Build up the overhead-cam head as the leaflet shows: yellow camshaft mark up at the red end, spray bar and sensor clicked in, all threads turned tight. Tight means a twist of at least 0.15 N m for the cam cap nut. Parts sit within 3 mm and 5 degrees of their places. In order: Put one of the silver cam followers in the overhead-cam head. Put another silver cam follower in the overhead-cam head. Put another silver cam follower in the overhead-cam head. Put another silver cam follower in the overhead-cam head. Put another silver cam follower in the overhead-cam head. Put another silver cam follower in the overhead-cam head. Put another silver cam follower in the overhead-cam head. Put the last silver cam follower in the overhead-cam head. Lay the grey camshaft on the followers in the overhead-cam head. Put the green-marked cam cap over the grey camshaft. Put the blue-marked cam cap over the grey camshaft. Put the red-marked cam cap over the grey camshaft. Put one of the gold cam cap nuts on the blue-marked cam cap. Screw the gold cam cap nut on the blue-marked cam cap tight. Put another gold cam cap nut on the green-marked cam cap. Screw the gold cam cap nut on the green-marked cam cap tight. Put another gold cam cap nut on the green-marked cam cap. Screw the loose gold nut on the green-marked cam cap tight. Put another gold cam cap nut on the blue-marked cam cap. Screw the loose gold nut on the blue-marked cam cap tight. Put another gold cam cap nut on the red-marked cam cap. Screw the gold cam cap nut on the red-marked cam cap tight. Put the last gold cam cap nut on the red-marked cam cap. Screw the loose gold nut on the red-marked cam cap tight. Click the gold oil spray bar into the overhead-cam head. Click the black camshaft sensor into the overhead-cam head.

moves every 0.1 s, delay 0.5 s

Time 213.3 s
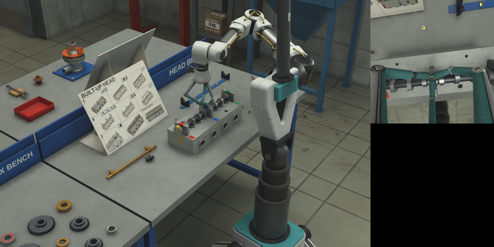C533 R513818772500600500596500527006t500491667i508504667m492505667e575740840

R501499499500568499500t500513493i479487484m521487484
R500499499500569499500t500515491i477486481m524486481e502487497
R500499499500569500500t500517490i475485479m526485479
R500499499500569500500e504485497
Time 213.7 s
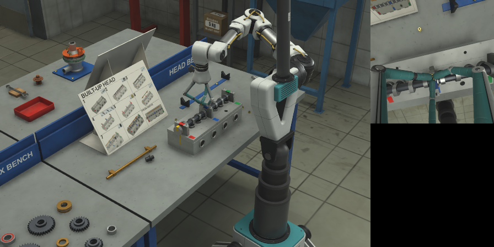C533 R513818772500600500600500509004t500494663i507505667m491505667e575738840

R500499499500569500500t500516491
R500499499500569500500i474485478m526485478
R500499499500569500500e504485496
R500499499500569500500
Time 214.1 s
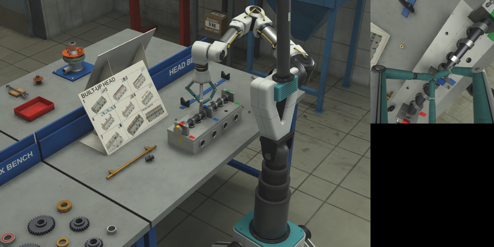C533 R514818772501600500579500439004t500494663i507505667m491505667e575734839

R500499499500570500500
R500499499500570500500e504484495
R500499499500569500500t500515493m527485478
R500499500500569500500e503483493
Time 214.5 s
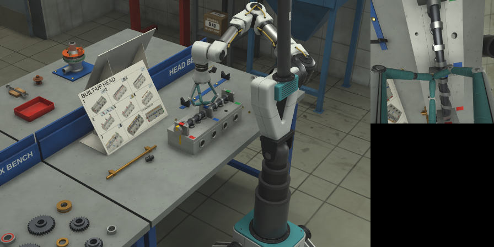C533 R514818772500600500515500401004t500494663i507505667m491505667e576730837

R500499500500569500500
R500499500500569500500e504481492
R500499500500569500500i474484477m527485477
R500499500500567500500
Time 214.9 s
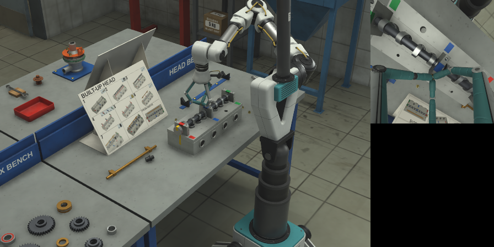C533 R514818772500600500450500414004t500494663i507505667m491505667e577725836

R500499500500555500500e503485493
R500499500500540500500
R500499500500528500500t500514494i473485476m528485476
R500499500500523501500
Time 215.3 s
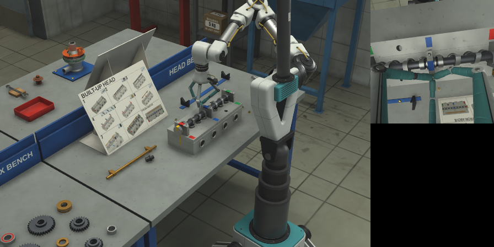C533 R514818772500600500402500483004t500494664i507505667m492506667e577719833

R500499500500521501500
R501500500500521500500
R501500500500520500500
R501500500500520500500e502493496
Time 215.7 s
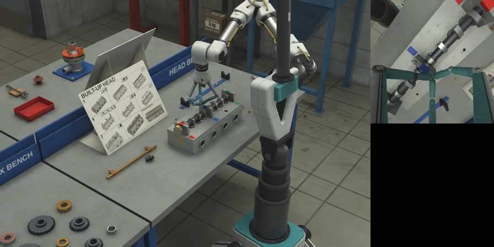C533 R513818772500600500411500545004t500494664i507505667m492505667e577713830

R501500500500520500500
R501500500500520500500
R501500500500521500500t500513495i473485475m528486475
R501500500500520500500
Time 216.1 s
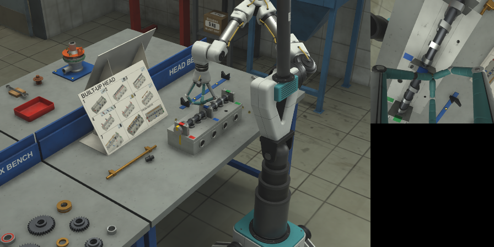C533 R513818772500600500425500566004t500494664i507505667m492505667e578711829

R501500500500516500500
R501500500500512500500
R501500500501509500500
R501500500501508500500
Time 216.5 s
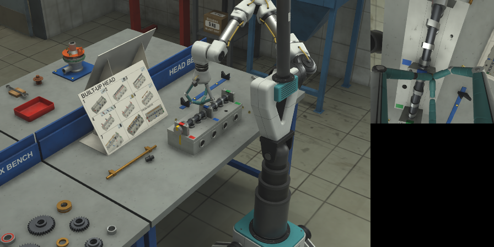C533 R513818772500600500442500581004t500494664i507505667m492505667e578709827

R501500500501507500500
R501500500500507500500t500513495i472486474m528486474
R501500500500507500500
R501500500500507500500
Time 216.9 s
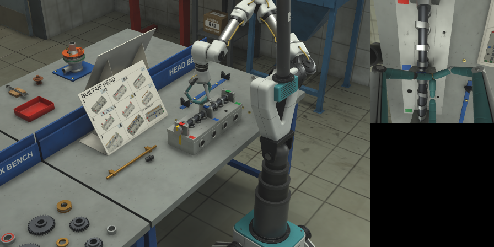C533 R513818772500600499458500591004t500494664i508505667m492505667e578707826

R501500500500507500500
R501500500500507500500t500512496i471487474
R501500500500507500500
R501500500500507500500e499497496
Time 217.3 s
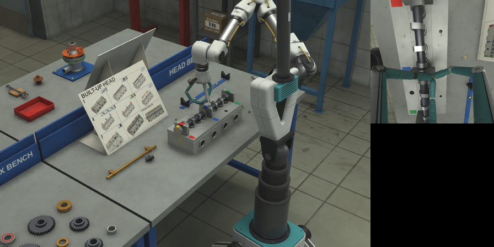C533 R513817772499600500466500594004t500494664i508504667m492506667e578706825

R501500500501507499500
R501500500501507499500
R501500500501507500500i470487473m527485474
R500499499500500500500
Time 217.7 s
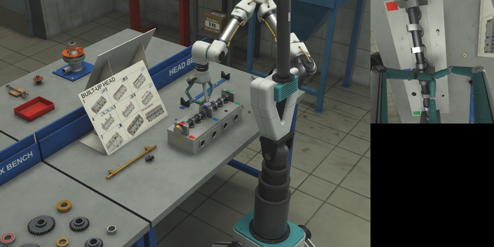C533 R513817772499600500473500596004t500493665i508504667m492506667e578706825

hold
hold
Rt500512497i469488472
hold
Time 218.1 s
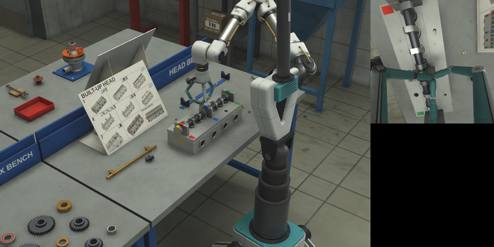C533 R513817772500600500481500598005t500493665i509504668m493506667e578704824

Rt500511497i472488477m525485478
Rt500505498i486494490m512492491
Rt500500499i500500501m500500501
Rt500499499i501500500m499500500
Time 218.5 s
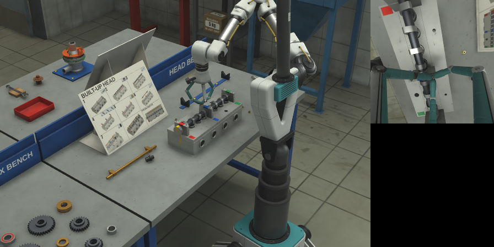C533 R513817772500600500481500598005t500493665i509504668m493506667e578705824

Rt500498499i502501500m498501500
Rt500497500i502502500m497502500
Rt500496500i503502500m496502500
Rt500493502i504503500m496502501
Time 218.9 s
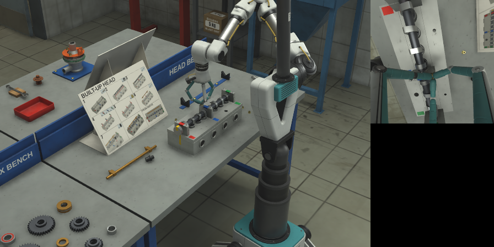C533 R513817772500600500480500598005t500493666i508504668m493506667e578705824

Rt500494502m496501501
Rt500497502
Rt500500501i500500499m499499500
R502496501500499500500
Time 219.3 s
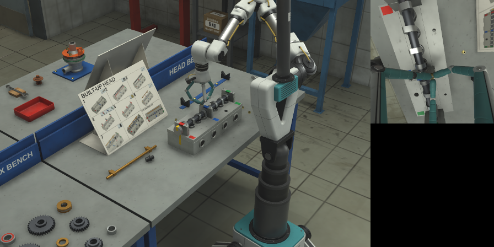C533 R513817772500600500481500598009t500491665i510505668m491507667e578705824

R504492505i499500500
R506492516500497500500
R507496528500495500500
R505502543500491500500
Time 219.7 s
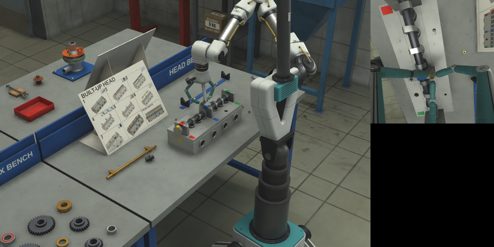C533 R513817772500600500481500598019t500484667i514508668m487509668e578705824

R501507555501488500500e526518525
R501511566501486500500e529523527
R504513573501484500500e533526528
R511515577501482500500e538529529
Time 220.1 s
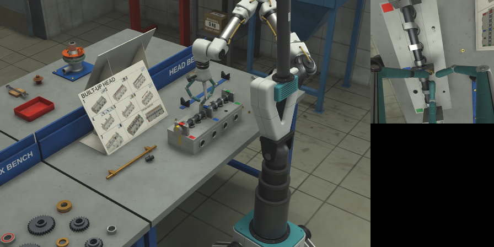C533 R515816775500600500479500598018t500484668i513508668m486508668e581704825

R516516578501480500500e541529527
R521517577501479500500e542529524
R526518575501479500500e543529521
R532518573501478500500e546528518
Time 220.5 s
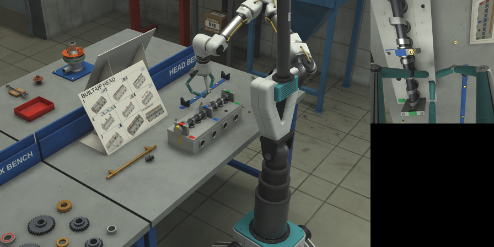C533 R515817791499600500468500595018t500485668i513508668m486508668e589710833

R538518570501478500500e548527515
R544519566501478500500e554536515
R550518562501478500500e558539512
R557519557501478500500e561538507
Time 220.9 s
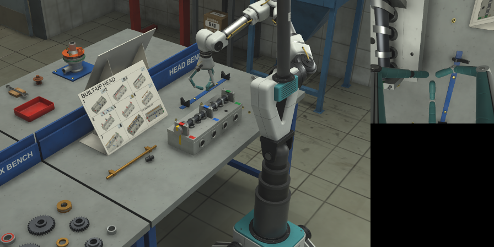C533 R519823819499600499447500585018t500485668i513508668m486508668e602719842

R561518552501478499500e564542503
R565518547501479499500e565538497
R567517543501480499500e564534492
R567516537501481499500e559528488
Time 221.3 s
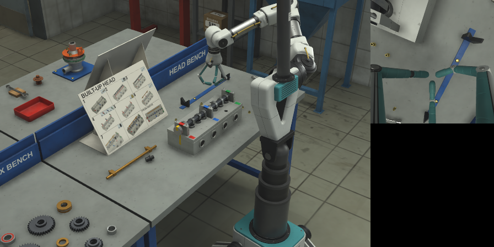C533 R531830842499600499428500569018t500485668i513508668m486508668e617728848

R564515531501482500500e556529486
R560513525501485499500e550529482
R555512518501487499500e546526482
R548510515501490499500e536519484
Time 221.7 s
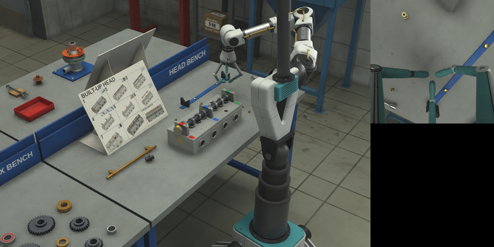C533 R551836860499600499413500550018t500485668i513508668m486508668e638741850

R539509515501492500500
R529511514501494500500
R519512512500495499500
R510509507
